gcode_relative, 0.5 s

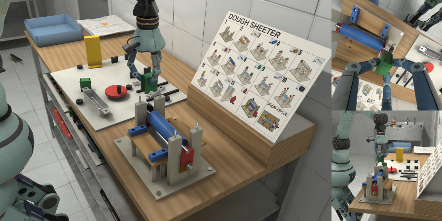R 399 -295 250, 0 -2 -100, 7 100 -2, 31, tips 0 -26 147, 19 11 145, -20 12 146. Base. Camera 13 -978 660, 46 69 -56, 84 -54 2

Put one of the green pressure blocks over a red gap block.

G91 G1 X0.4 Y-1.7 Z-18.1 A-0.3 B0.0 C0.4 S16.4
M100 (index) 1.2 1.7 1.0
M100 (middle) -1.2 1.7 1.0
